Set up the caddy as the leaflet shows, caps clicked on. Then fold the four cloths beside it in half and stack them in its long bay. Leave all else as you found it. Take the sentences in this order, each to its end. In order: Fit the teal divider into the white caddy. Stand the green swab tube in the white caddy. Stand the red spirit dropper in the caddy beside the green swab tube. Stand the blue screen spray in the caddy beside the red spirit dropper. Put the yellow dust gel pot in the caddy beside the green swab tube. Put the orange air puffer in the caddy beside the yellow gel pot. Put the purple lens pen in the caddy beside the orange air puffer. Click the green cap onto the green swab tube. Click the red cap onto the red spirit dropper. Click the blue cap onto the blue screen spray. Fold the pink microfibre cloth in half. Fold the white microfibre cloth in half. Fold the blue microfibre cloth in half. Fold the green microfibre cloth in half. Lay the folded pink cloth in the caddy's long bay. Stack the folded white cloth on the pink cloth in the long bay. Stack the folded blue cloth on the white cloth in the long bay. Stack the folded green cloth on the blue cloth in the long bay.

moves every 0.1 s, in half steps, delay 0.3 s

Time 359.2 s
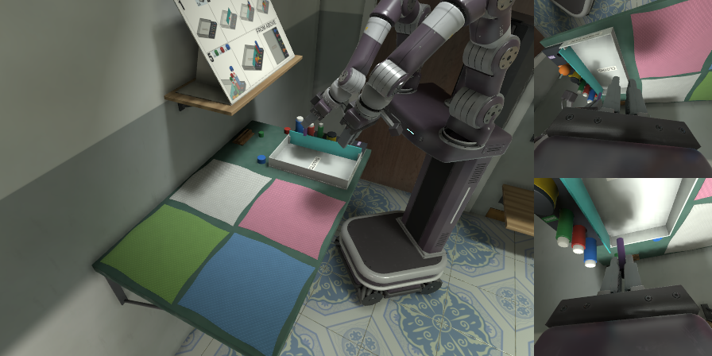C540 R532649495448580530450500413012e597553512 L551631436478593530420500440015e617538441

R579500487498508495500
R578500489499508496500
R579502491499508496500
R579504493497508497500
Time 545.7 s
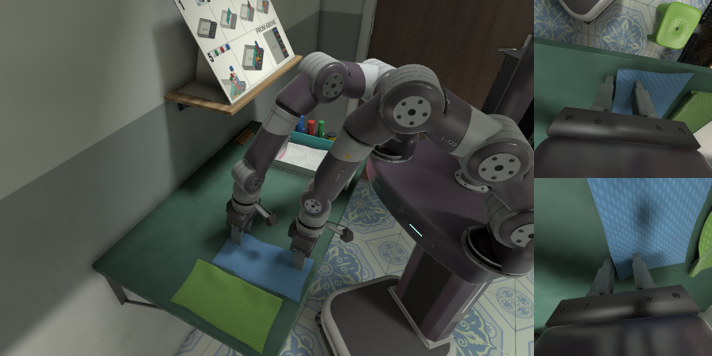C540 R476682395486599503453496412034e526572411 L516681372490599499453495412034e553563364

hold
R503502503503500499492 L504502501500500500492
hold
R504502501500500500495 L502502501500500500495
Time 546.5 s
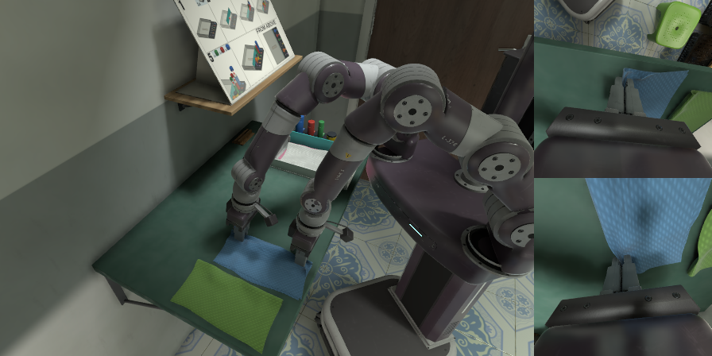C540 R476682395486599503452496412007e526572411 L516681372490599499453494412006e554563365

hold
L503502499500500500500
hold
hold
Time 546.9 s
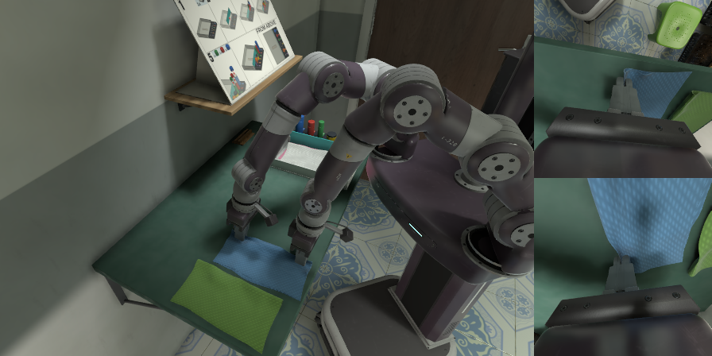C540 R476682395486599503453496412002e526572411 L516681372490600500453496412002e553563364

hold
hold
R503500499
hold
R503502499
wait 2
R501492498 L501494496
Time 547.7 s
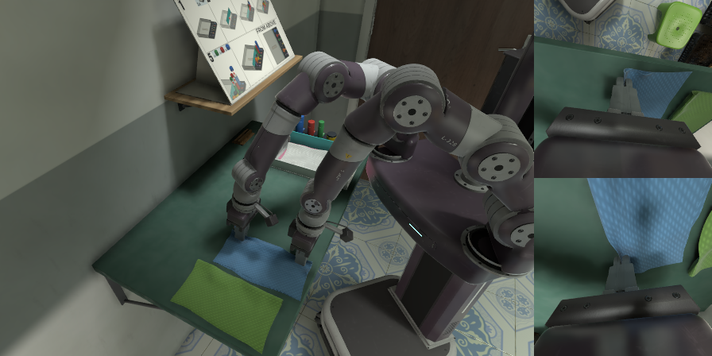C540 R476682395485599503453496412002e526572411 L516681372490599500453495412002e554563364

R501482496501500498500 L499482496
R502470494 L498472495503502499500
R502464494 L499464496
R501456496501500498500 L497456497503500499500
R499448497 L497448497
R496442499503500499500 L497442497503500499500
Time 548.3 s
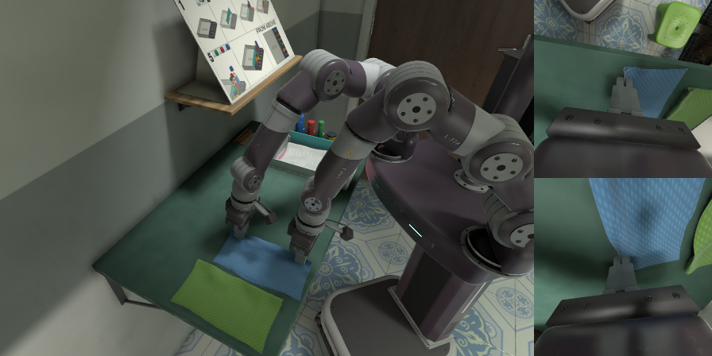C540 R476678394486599504452497412002e528569412 L516677371490600501452496412002e556559363

R498438499 L496438499503500499500
R498440499503500499500 L496442501
R499444502503500497500 L497446503501500498500
R501452509 L499452508503500497500
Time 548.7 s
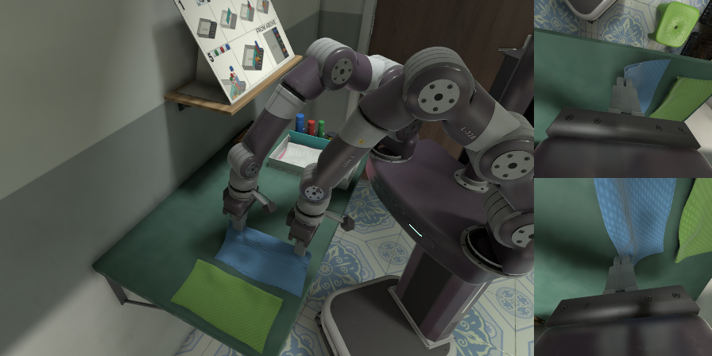C540 R475669394487599504452498412002e530565413 L515668371491600502453497412002e560554361

R504454514503500499500 L504454514
R507460522 L507460522
R511464529 L511464529
R514470539 L515470537
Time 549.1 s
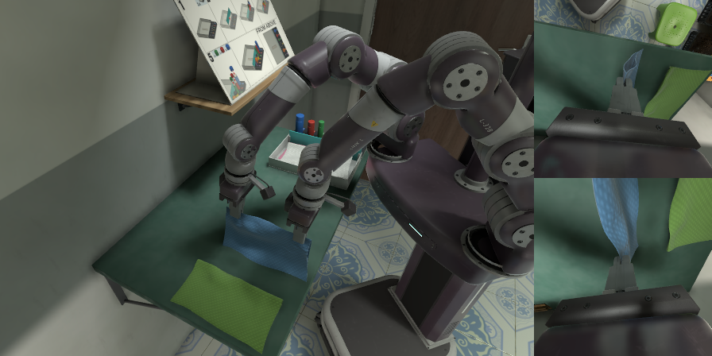C540 R475657395488599506453500412002e534559414 L514656372492600503453499412002e566549359

R517474544 L517474542
R517476544 L517474544
R517476544 L517476544
R517478542 L518478540
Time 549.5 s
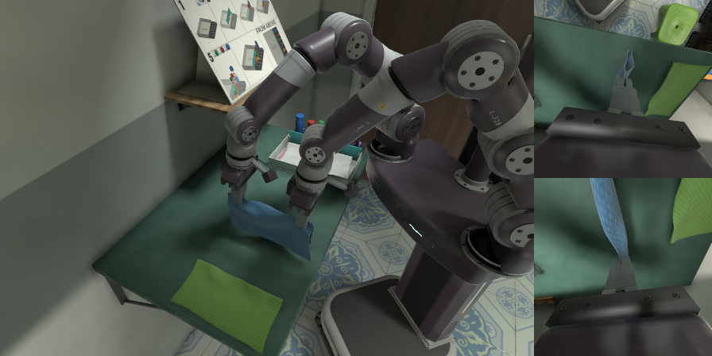C540 R477649402488599506453500412002e539553420 L516648379492600504453500412002e572545361

R517480538 L517480538
R513482530 L513484530
R510486520 L509488522
R507492511 L507492511
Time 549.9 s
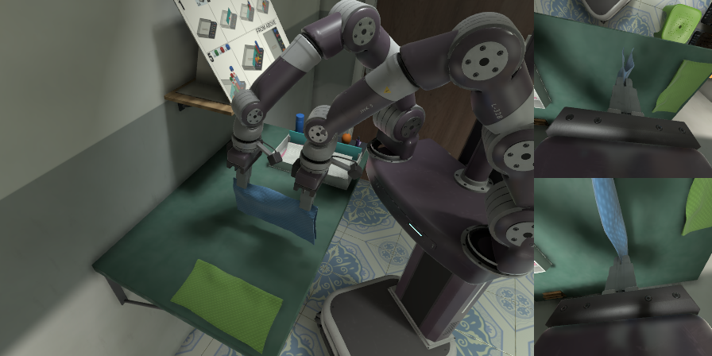C540 R480645410488599506453500412002e542549424 L519644387492600504453499412002e574544364

hold
L503498499
hold
hold
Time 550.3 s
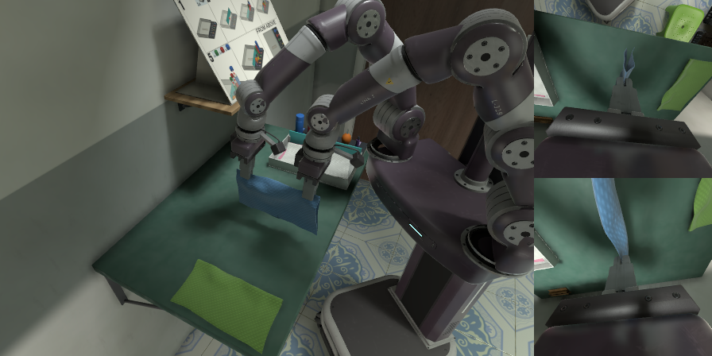C540 R481642415488599507453500412002e545547427 L521641392492600504453500412002e576543365

hold
hold
hold
hold
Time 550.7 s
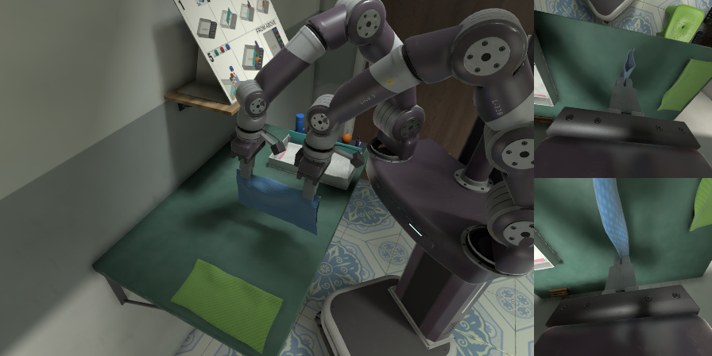C540 R481642415489599507452500412002e545547427 L521641392492600504453500412002e576543365

hold
hold
hold
hold
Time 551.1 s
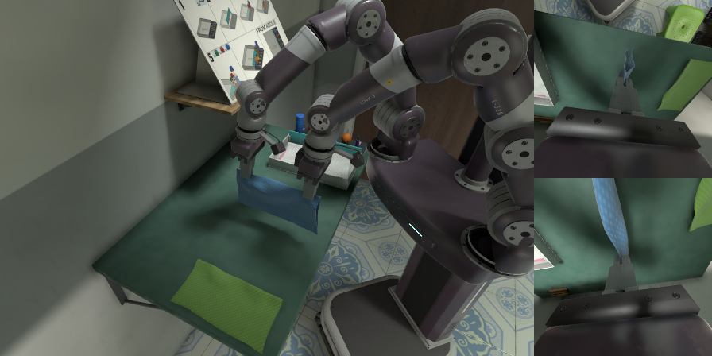C540 R481642415489599507452500412002e545547427 L521641392492600504453500412002e576543365

hold
hold
hold
hold
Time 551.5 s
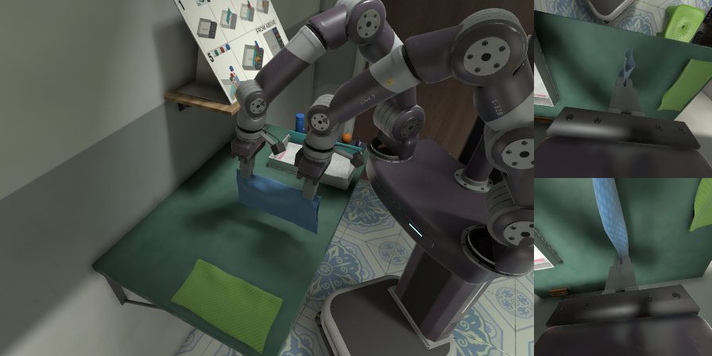C540 R481642415489599507453500412002e545547427 L521641392492600504453500412002e576543365

hold
B497497500
B491490500
B482481499
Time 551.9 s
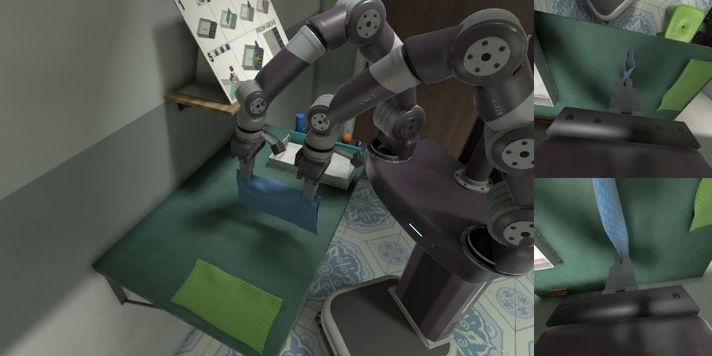C540 R481642415489599507453500412002e545547427 L521641392492600504453500412002e576543365

B474472499
B467464499
B462458498
B458455498
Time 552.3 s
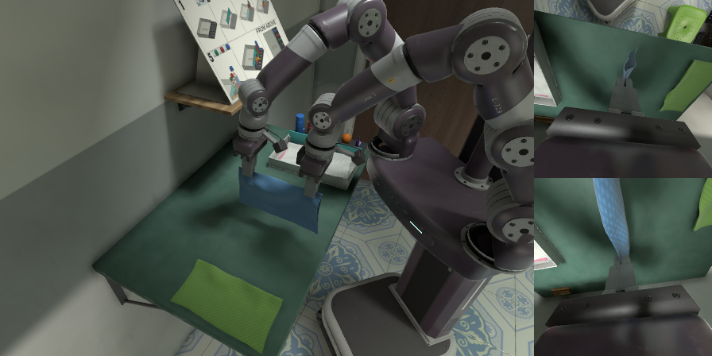C540 R484642419489599507452501412002e547547431 L523641396493600505453501412002e579543370

B457453498
B456452498
B457454498
B460458498
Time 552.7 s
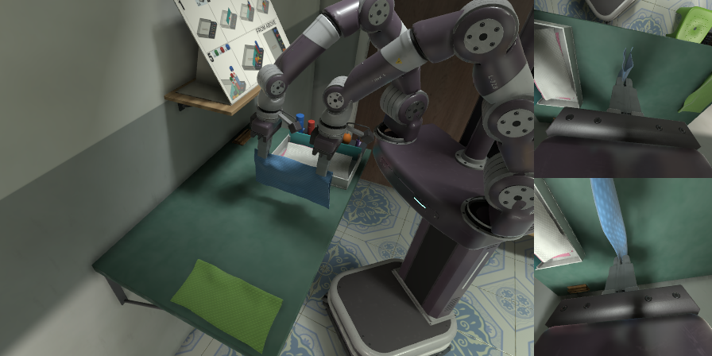C540 R495642442488599507452500412002e558547453 L534641418492600504452500412002e589543391

B466463499
B472469499
B479477499
B488487499
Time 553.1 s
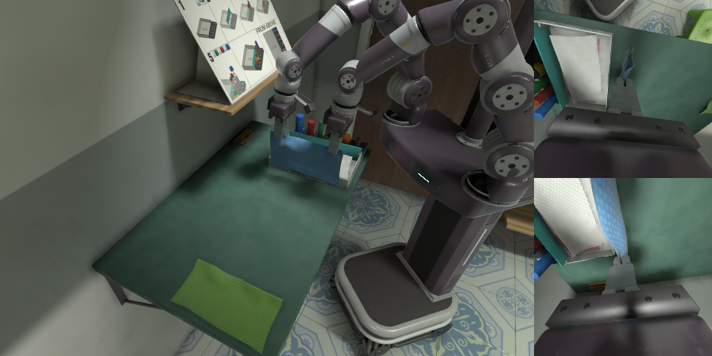C540 R507642467488599507452500413002e570547477 L546641443492600504452500413002e601543415

B496495500
hold
hold
hold
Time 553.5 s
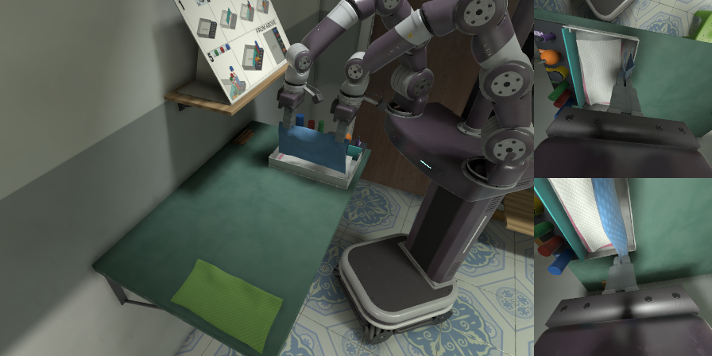C540 R514642480488599506451500413002e576547489 L553641456492600504451499413002e607543428

hold
hold
hold
hold
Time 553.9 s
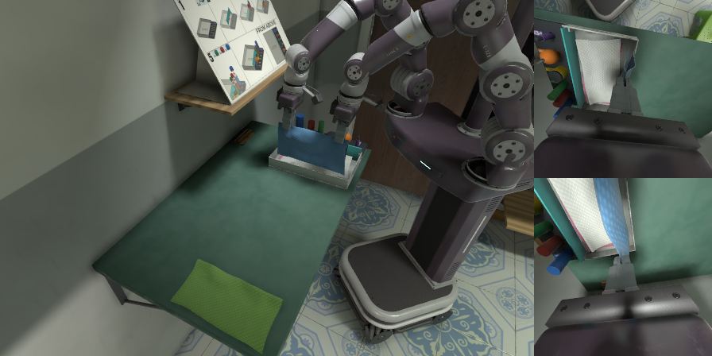C540 R513642479489599507451501413002e576547489 L552641455493600504451500413002e607543428

hold
hold
hold
hold
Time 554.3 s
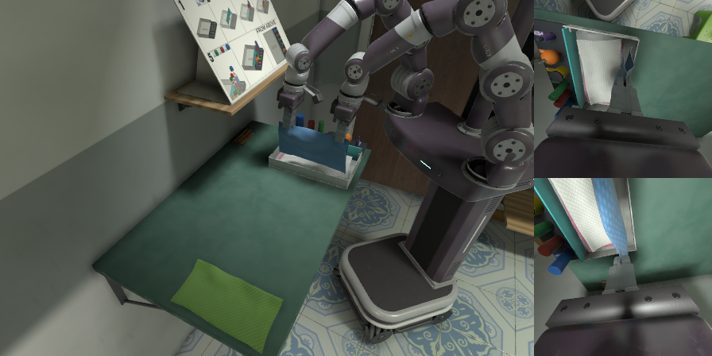C540 R513642479489599507451500413002e576547489 L552641455492600504451500413002e607543428

hold
hold
hold
hold
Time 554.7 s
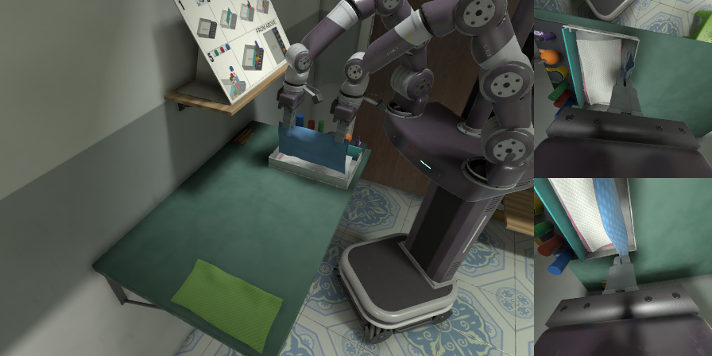C540 R513642479489599507451500413002e576547489 L552641455492600504451500413002e607543428

hold
hold
hold
hold
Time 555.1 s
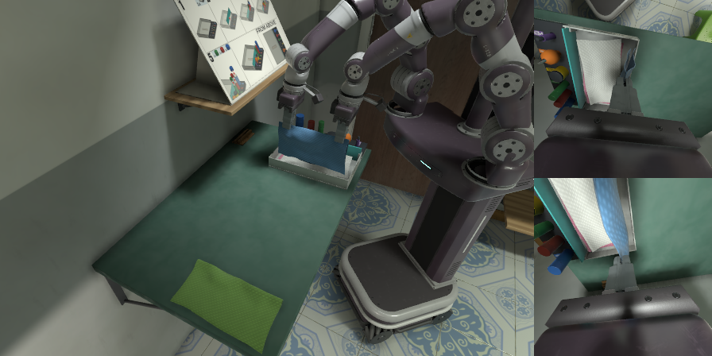C540 R513642479489599507451500413002e576547489 L552641455492600504451500413002e607543428

hold
hold
hold
hold
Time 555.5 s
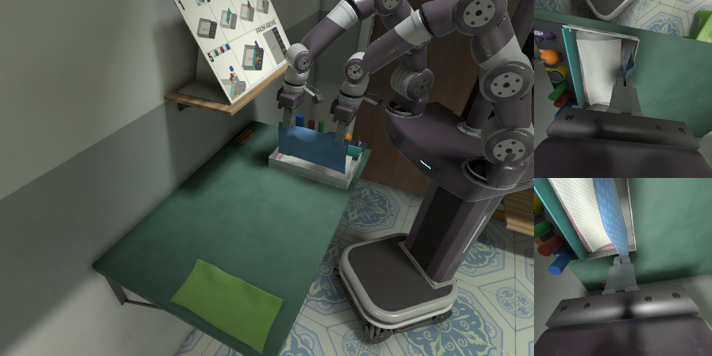C540 R513642479489599507451500413002e576547489 L552641455492600504451500413002e607543428

hold
hold
hold
hold
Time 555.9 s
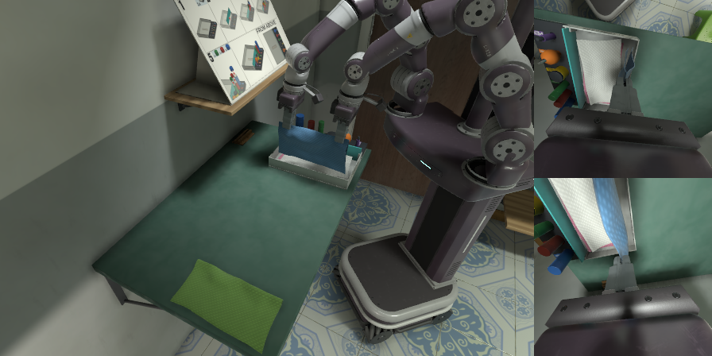C540 R513642479489599507451500413002e576547489 L552641455492600504451500413002e607543428

hold
hold
hold
hold
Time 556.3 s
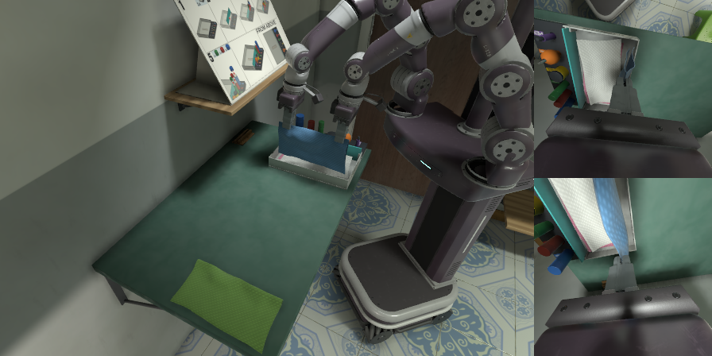C540 R513642479489599507451500413002e576547489 L552641455492600504451500413002e607543428

hold
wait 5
R502504501 L502504501
R500510500 L501510503
R500516500502498501500 L501516504500498500500
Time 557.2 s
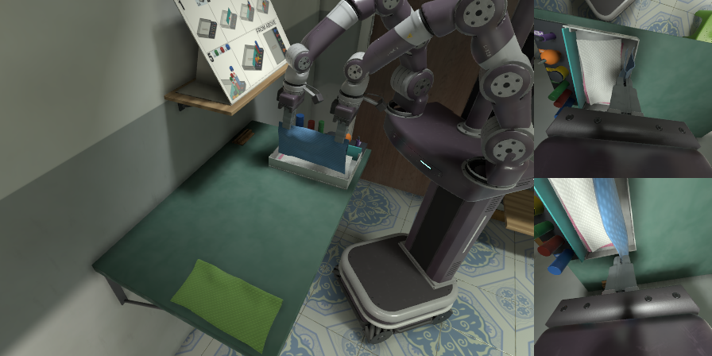C540 R513642479489599507451500413002e576547489 L552641455492600504451500413002e607543428

R499520502 L501522504
R499526502499498502500 L503526503502498501500
R501528503 L505528504
R504526506 L506526506
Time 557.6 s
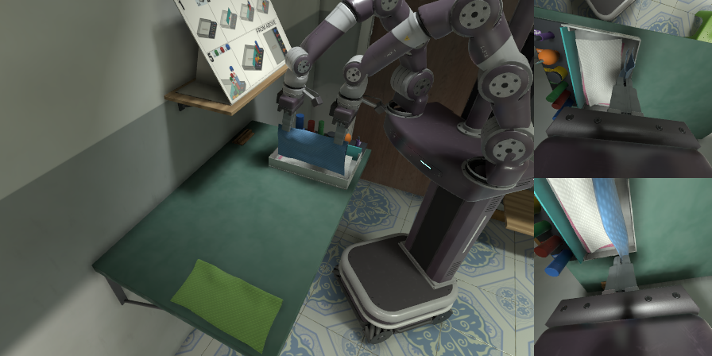C540 R513646479488599507452501412002e575548489 L552645456493600504452500412002e605545429

R507524509 L507524509
R509522511 L511524512
R511524517 L512526515499500502500
R512522519 L513524517
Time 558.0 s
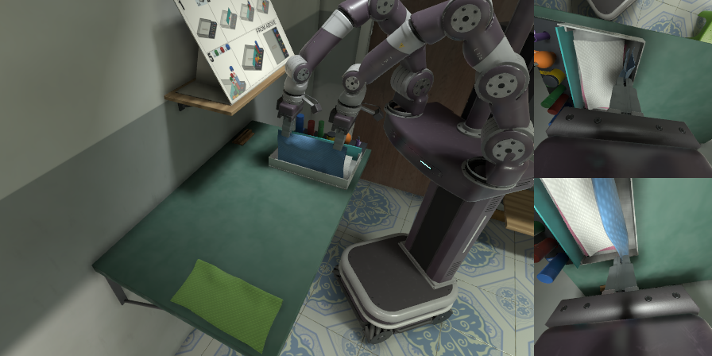C540 R513651480488599507453500412002e573550489 L552650457492600505453500412002e603546431

R511520517 L512520519
R513520517 L512520519500500500500
R514520520499500502500 L513520517
R512518519 L513520517500500500500
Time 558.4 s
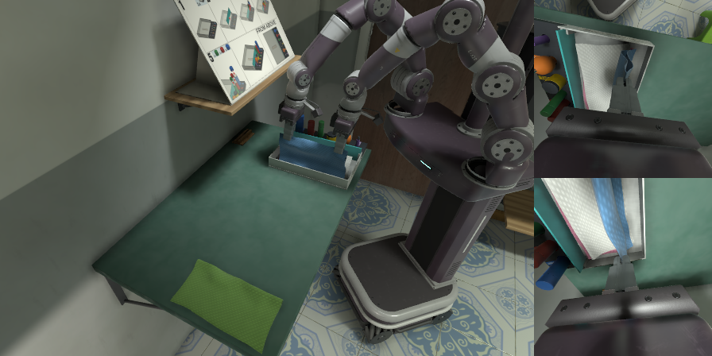C540 R515656484488599506453500412002e572551490 L554656461492600504453499412002e602549434

R514520520 L514520520
R512520519 L514520520499500502500
R512518519500500500500 L512518519
R514520520 L514520520
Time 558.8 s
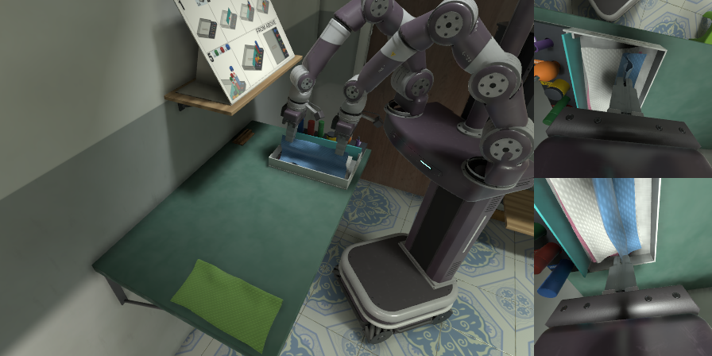C540 R517661488487599506453499412002e571552492 L557660465492600503453499412002e601551437

R514520522 L514520520498500499500
R514520522499500502500 L514520520
R514518520 L514520520
R513518517 L514520520
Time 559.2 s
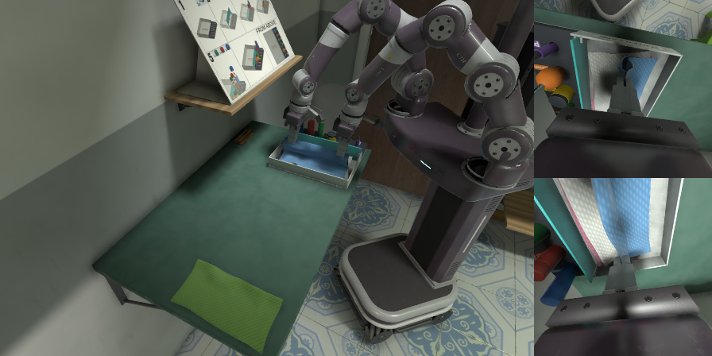C540 R520667493487599505453499412002e569554495 L559665470491600502453498412002e600555443

R511516518500500500500 L513516517
R511516517 L513516517499500502500
R512516515 L511514517
R511512512 L509510511
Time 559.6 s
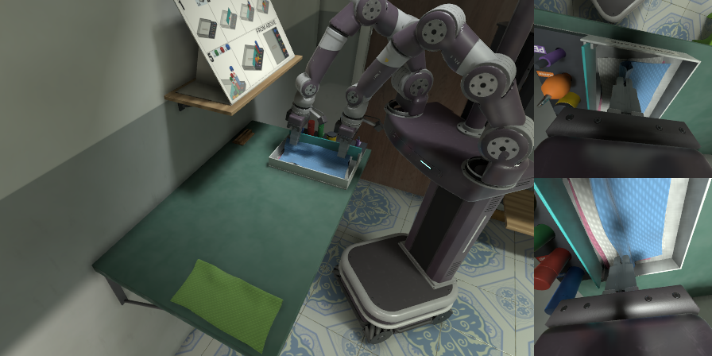C540 R522670497486599505453498412002e569555496 L561669474491600502453497412002e600557446

R507508509 L507508509
R505502504 L505504504
hold
hold
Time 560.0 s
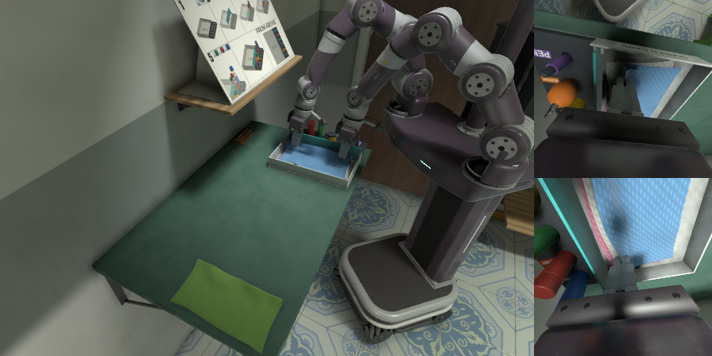C540 R524674500487599504453497412002e567557499 L563673478491600501453497412002e600560450

hold
R501498498499500502518 L503498499500500500518
hold
hold
hold
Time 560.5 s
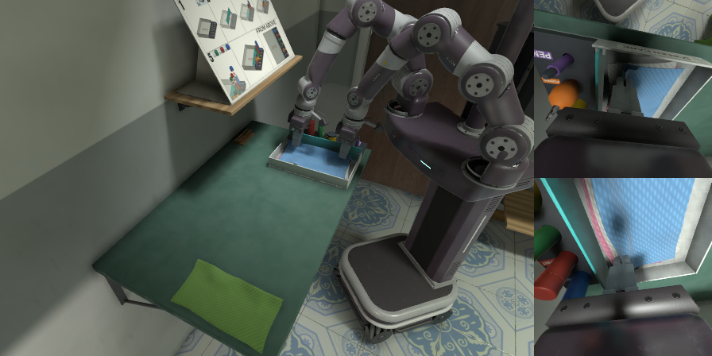C540 R524674501486599504453497412014e567557499 L563673478491600501453497412002e600560450

hold
hold
hold
hold
